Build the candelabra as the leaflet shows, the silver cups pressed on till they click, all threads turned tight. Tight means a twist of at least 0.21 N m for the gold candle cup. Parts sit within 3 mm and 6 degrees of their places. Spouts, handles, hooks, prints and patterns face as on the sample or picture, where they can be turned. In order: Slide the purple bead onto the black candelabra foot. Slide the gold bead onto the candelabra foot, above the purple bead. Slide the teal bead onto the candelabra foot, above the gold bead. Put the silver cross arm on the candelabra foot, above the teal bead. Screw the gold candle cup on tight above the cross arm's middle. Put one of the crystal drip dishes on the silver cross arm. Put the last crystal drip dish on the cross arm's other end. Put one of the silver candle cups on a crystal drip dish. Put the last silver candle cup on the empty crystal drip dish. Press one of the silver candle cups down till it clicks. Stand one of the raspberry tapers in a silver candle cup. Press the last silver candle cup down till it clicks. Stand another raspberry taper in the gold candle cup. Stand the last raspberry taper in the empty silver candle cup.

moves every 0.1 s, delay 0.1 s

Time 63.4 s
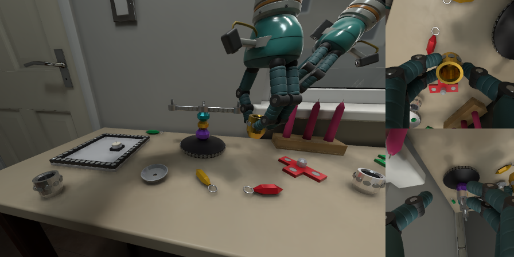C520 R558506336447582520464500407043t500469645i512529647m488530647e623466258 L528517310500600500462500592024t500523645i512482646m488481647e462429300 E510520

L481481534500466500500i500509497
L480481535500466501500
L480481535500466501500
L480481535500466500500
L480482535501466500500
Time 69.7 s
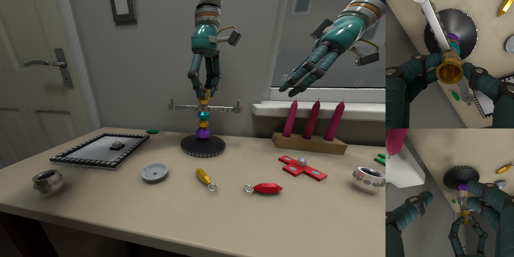C520 R558505337447582520464500407043t500469645i512529647m488530647e623466258 L507509344499600503434501425023t500523645i512483646m488482646e440449311 E510520

hold
hold
R495498500 L500501501t500490497i500506498m500510497
R488496500 Lt500499500i500501500m500501500
R477499501501500500500 Lt500501500i500498500m500498500
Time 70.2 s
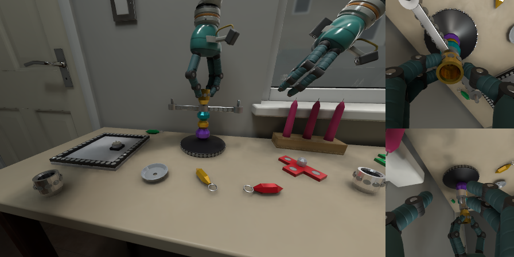C520 R557504336447582520465500407043t500469645i512529647m488530647e623466259 L507509344499600503427501432024t500523645i512482646m488482646e440449311 E510520

R467504503 L499502500500497500500t500502500i500497500m500497500
R464507503e487501516 L499502500499482500500t500502500i500497500m500497500
R467506503 L500500501499464500500
R476505502 L500499501500452500500i500499500
R485505501 L500501500500446500500t500499500i500497500m500497500
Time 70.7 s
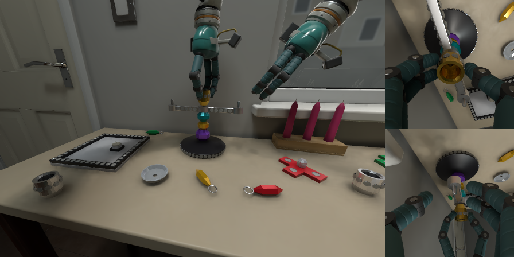C520 R541507337447582521465501407043t500469645i512529647m488530647e618467265 L507510344499600502455501410031t500526645i512479646m488478646e441449310 E510520

R493501500 L500500500500444500500i500496500
L500500500500443500500t500499500e502493498
R500500500 L500499500500443500500t500501500
L500499500500443500500m500499500
L500500500500443500500
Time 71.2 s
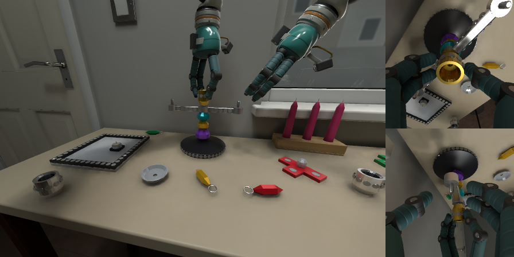C520 R538508338447582521464501407043t500469645i512529647m488530647e616468267 L507510344498600500554501416034t500526645i512475646m488475646e442447310 E510520

L500500500500443500500e501492498
L500500500500443500500
L500500500500443500500
L500501500500443500500
L500500500501443500500e502490497
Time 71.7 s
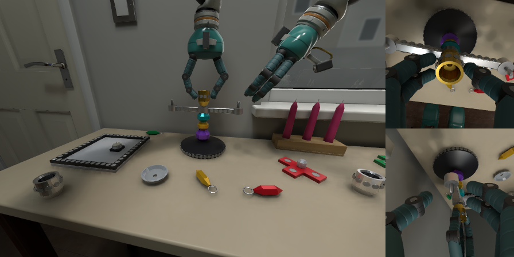C520 R538508338447582521464501407043t500469645i512529647m488530647e616468267 L507510344499600498600501505035t500527645i512475646m488475646e443444309 E510520

L500499499500444501500
L500499499500443501500
R500498501501500500500 L500499500501443500500
L500501500500443500500
R500501500 L499500500500443500500e505490497
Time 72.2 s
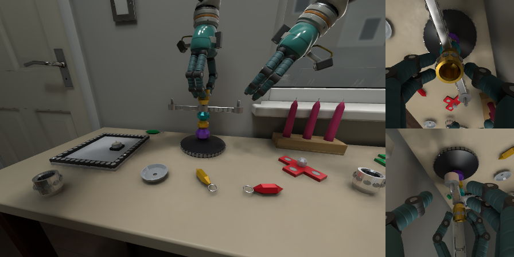C520 R538507338447582521464501407043t500469645i512529647m488530647e616467267 L507509344500600499546500589035t500527645i512475646m488475646e443439307 E510520

L501500500500443501500
L501500500500444501500
L500501500500444500500
L500499500500443500500
L500499500500443501500e510488494
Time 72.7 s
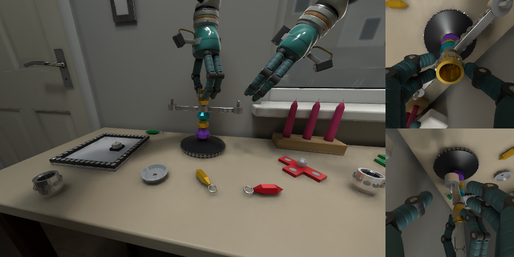C520 R538508338447582521464501407043t500469645i512529647m488530647e616468267 L507510344501600500446500584035t500527645i512475646m488475646e446434305 E510520

L500500500500443501500
L501500501500444500500t500496500i500503500m500504500
L500500501500448500500i500504500m500505500
L499500501500455500500t500498500
L500500500500472500500t500501500i500504501m500505500
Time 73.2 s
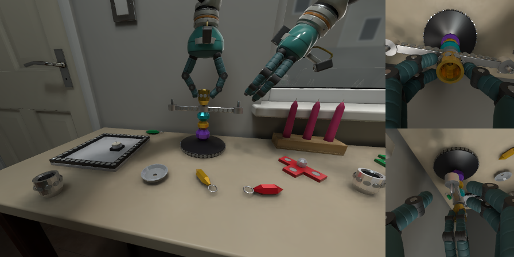C520 R538508338447582521464501407043t500469645i512529647m488530647e616468267 L507510344500600500400500501029t500524645i512478646m488478646e450429302 E510520

Lt500502500i500504501m500505500
Li500504500m500505500
Li500506500m500501500
L499500500500503500500t500495499i500504499m500503499
L499501500500519500500t500486496i500510497m500509497
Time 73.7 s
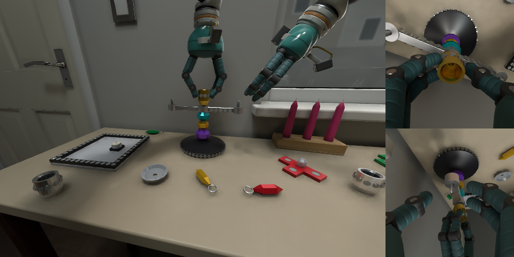C520 R538508338447582521464501407043t500469645i512529647m488530647e616468267 L507510344500600500401500485027t500526646i512482647m488482647e451428302 E510520

L499501500500536500500t500479492i500515493m500515494
L500501500500548500500t500482494i500515494
L500500500500554500500t500487495i500512495m500511496
L500500500500556500500t500487496e496507504
L499500500500557500500
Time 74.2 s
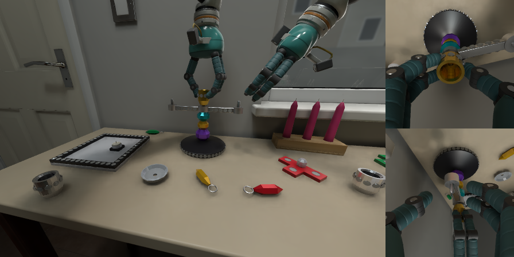C520 R538508338447582521464501407043t500469645i512529647m488530647e616468267 L507510344500600500412500548023t500523645i512482646m488483646e448431304 E510520

L499500500500557500500
L499500500500557500500
L499500500500557500500t500485494i500513495m500512495
L499500500500557500500t500483494i500515495m500514495
L499500501500557499500t500481493i500516494m500515494
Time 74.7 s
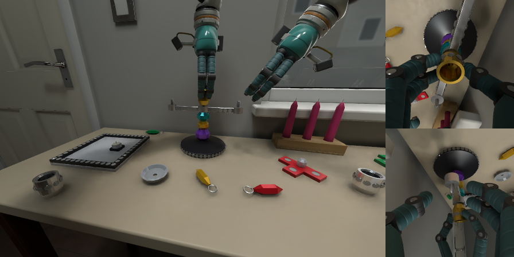C520 R538508338447582521464501407043t500469645i512529647m488530647e616468267 L507510344500600500508500600023t500523645i512482646m488483646e445436306 E510520

L499500501500556499500
L499500501500556500500e497506502
L500500501500557500500
L500500501500557500500
L500500501500557499500
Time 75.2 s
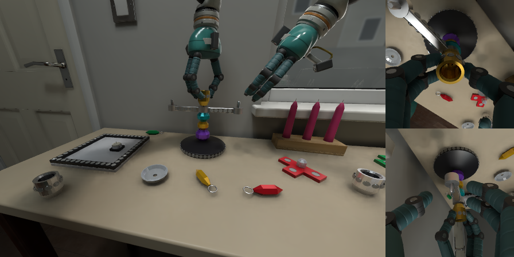C520 R538508338447582522464501407043t500469645i512529647m488530647e616468267 L507510344499600499590501543023t500523645i512482646m488483646e443441308 E510520

L500500501500557499500t500484494i500514495m500514495
L500500501500557499500t500482493i500516494m500515494e498506502
L500500501500557499500t500481493
L500500501500557499500
L501500501500557500500
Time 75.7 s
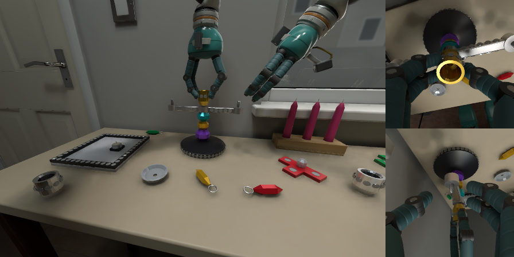C520 R538508338447582521464501407043t500469645i512529647m488530647e616468267 L506510344500600500583500444023t500523645i512482646m488483646e441445309 E510520

L501500501500557500500t500483494i500514495m500513495e500505501
L501500500500557499500t500486495i500512496m500511496
L501500500500556499500t500484494i500513495m500513495
L501500500500557500500t500485495m500512496
L501500500500556500500t500487496i500511496m500510497e499503500
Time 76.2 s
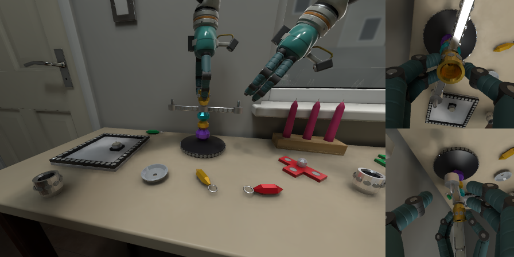C520 R538508338447582521464501407043t500469645i512529647m488530647e616468267 L507510345500600500493500400023t500523645i512482646m488484646e440449310 E510520

L501500500500552500500
L501500500500545500500
L500501500500528500500
hold
hold
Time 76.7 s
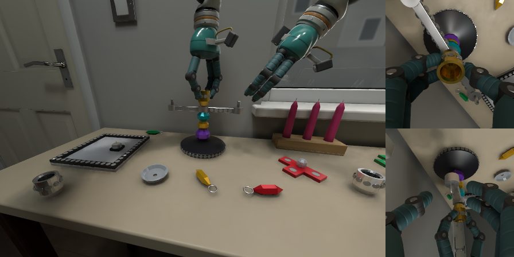C520 R538508338447582521464501407043t500469645i512529647m488530647e616468267 L507510345500600500428500431023t500523645i512482646m488483646e440451311 E510520

hold
hold
R496507502t500504500i500495500m500495500 L500500500t500490496i500508497m500508497
R491514505t500505500i500494500 Lt500497499i500503499m500503499
R487521506t500505500m500495500 Lt500501500i500499500m500499500
R486522506t500508500i500494500m500495500 L500500500500497500500t500502500i500498500m500498500
